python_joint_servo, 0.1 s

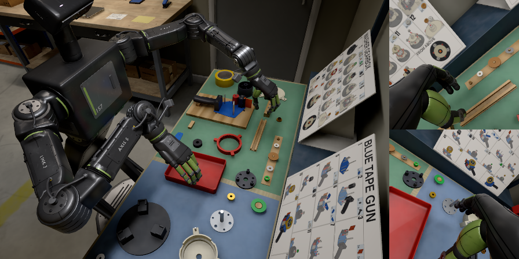R joints 80 37 -77 126 50 -102 88, 443 -111 151, 1 -1 -100, 99 -15 1, 96, tips 15 -12 123, 21 106 124, 4 106 125, -13 107 122, -28 104 102. L joints 96 51 -100 86 74 -51 35, 613 280 130, 1 -2 -100, -99 12 -1, 36, tips 15 -21 125, 24 -72 125, 6 -73 126, -10 -40 66, -22 -39 59. Torso joints 435. Base. Camera 713 -524 799, -33 63 -70, 92 40 -7
right.servo_j([1.404, 0.654, -1.341, 2.199, 0.870, -1.783, 1.543])
right.gripper.move(0.096)
right.move_thumb(0.015, -0.012, 0.123)
right.move_index(0.021, 0.106, 0.124)
right.move_middle(0.004, 0.106, 0.125)
right.move_ring(-0.013, 0.107, 0.122)
right.move_little(-0.028, 0.104, 0.102)
left.servo_j([1.673, 0.897, -1.753, 1.494, 1.295, -0.896, 0.609])
left.gripper.move(0.036)
left.move_thumb(0.015, -0.021, 0.125)
left.move_index(0.024, -0.072, 0.125)
left.move_middle(0.006, -0.073, 0.126)
left.move_ring(-0.010, -0.040, 0.066)
left.move_little(-0.022, -0.039, 0.059)
torso.move(0.435)
base.move(0.000, 0.000, 0.000)

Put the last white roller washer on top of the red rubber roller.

right.servo_j([1.404, 0.667, -1.335, 2.196, 0.881, -1.793, 1.543])
left.servo_j([1.694, 0.750, -1.798, 1.418, 1.157, -0.999, 0.956])
left.gripper.move(0.037)
left.move_little(-0.021, -0.039, 0.059)
